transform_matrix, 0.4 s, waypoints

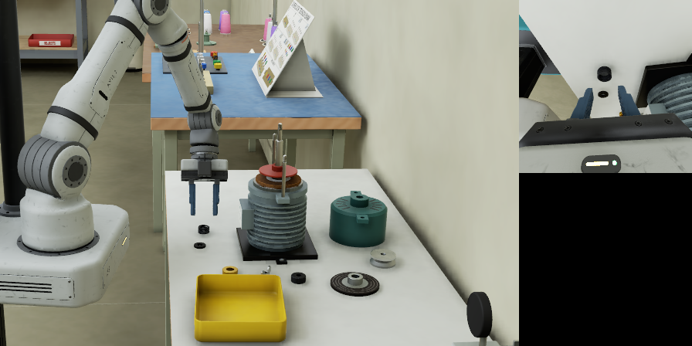R 323 303 777, 6 -47 -88, 99 14 -1, 41. Base. Camera 558 -1609 1531, -5 95 -32, 100 6 3
matrix: -0.125 0.990 0.060 0.323 0.874 0.139 -0.465 0.303 -0.469 -0.005 -0.883 0.777; gripper: 0.041
base: 0.000 0.000 0.000

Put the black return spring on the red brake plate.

matrix: -0.123 0.990 0.063 0.322 0.876 0.139 -0.463 0.304 -0.467 -0.002 -0.884 0.741
